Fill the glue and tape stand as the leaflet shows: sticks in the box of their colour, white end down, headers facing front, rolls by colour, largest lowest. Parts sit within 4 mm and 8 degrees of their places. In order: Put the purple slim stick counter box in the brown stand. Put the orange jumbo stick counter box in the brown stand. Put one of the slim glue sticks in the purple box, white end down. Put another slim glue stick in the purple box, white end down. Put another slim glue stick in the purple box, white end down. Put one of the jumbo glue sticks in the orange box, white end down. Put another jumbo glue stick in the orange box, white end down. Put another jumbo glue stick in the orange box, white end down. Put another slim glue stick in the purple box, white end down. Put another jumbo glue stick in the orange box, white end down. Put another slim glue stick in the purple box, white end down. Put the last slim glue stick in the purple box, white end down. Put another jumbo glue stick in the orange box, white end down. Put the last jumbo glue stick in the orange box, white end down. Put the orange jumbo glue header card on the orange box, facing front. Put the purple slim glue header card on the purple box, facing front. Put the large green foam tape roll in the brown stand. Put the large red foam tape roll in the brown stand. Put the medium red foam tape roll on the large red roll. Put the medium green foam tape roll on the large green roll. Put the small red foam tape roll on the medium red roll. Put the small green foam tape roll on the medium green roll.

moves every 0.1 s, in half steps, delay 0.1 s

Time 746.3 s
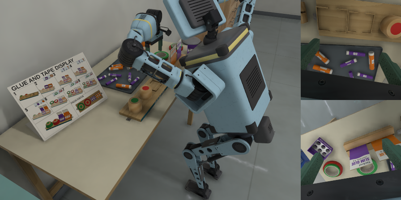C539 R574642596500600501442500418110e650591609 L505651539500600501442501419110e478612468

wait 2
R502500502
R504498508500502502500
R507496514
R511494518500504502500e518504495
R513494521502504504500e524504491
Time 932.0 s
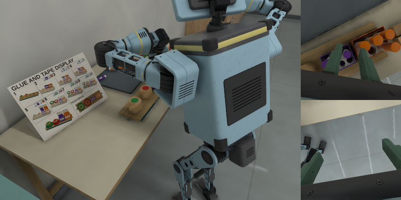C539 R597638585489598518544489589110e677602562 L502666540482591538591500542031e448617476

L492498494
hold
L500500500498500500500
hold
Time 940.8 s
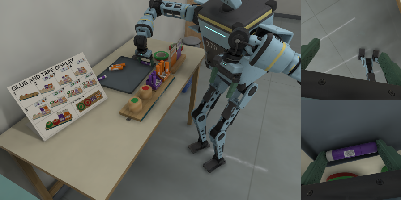C539 R490703603515595527412500548088e510619651 L571637434481598490465503593110e648611412

R500500500500500500497
hold
R500500500500500500497
R500500500500500500497
hold
R500500500500500500497
hold
R500496500
R500480500
R498460498500502500500
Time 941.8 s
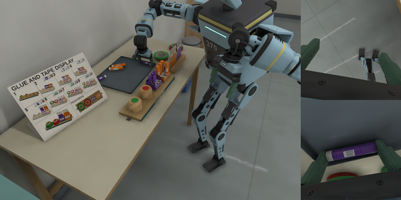C539 R490703603515595527412500548087e510619651 L571637434481598490465503593110e648611412

R494454490500512502500
R487458483498524506500
R483476477496530506500
R481494473496534508500
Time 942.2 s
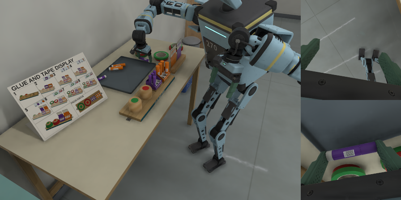C539 R488693600515596524419498559087e511616652 L571637434481598490465503593110e648611412

R481502471496538508500
R479502469496538506500
R479504471496536506500e489494480
R481504473496536506500
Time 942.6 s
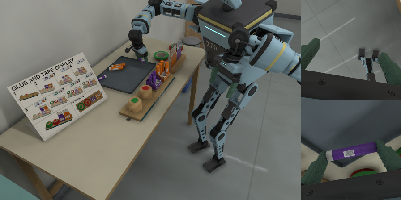C539 R483694594516597517439496579087e509617649 L571637434481598490465503593110e648611412

R481502473494538506500
R481504471494538504500
R479502471496536504500
R481502471496536504500
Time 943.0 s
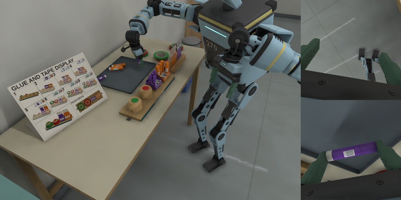C539 R479694588517598509464498593087e507616645 L571637434482598490465503593110e648611412

R481502471496538502500
R479502473496538500500
R479502473496538500500e491498480
R481504471496536500500
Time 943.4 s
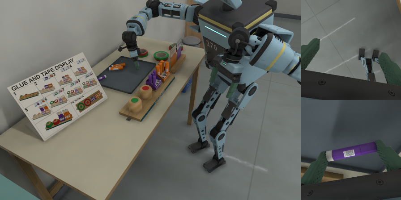C539 R474694581517598501492500600087e505617641 L571637434481598490465503593110e648611412

R481502471496536500500
R481504471498538500500
R479502471498538498500
R481502473496538496500
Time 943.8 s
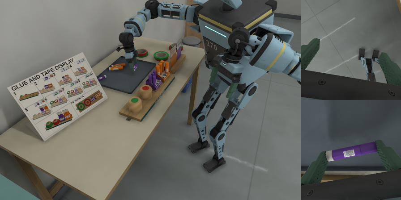C539 R469695575517598494521502598087e503618637 L571637434481598490465503593110e648611412

R481502473496536496500e493500482
R479500471496536496500
R479500471498538496500
R481502473498538496500
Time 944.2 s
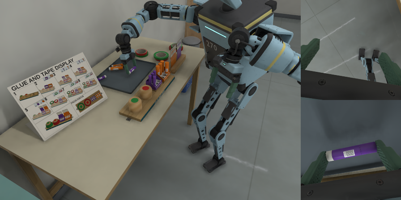C539 R465695569518597486548504588087e501619633 L571637434481598490465503593110e648611412

R481502471498536494500
R481502471498536492500
R483504473498534492500
R483506477498530494500e495502480
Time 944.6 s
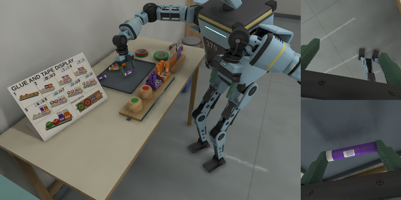C539 R460696562519596479571501571087e500621628 L571637434481598490465503593110e648611412

R489514484498520496500
R494522492498512498500
R498516496
R500506500
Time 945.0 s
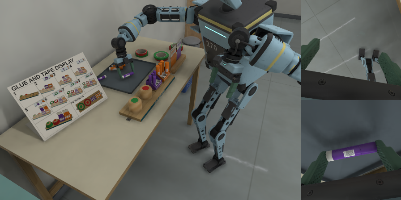C539 R458699560519595475580500560087e499622624 L571637434481598490465503593110e648611412

L502500500
hold
hold
R500506500
